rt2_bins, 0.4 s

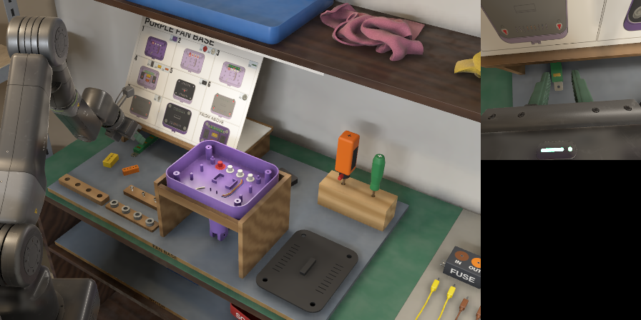R 723 -136 859, 48 -32 -82, -56 -83 -1, 32. Camera -757 -458 1908, 79 1 -61, 1 -100 -1

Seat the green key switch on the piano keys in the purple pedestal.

0 138 129 113 125 129 131 180
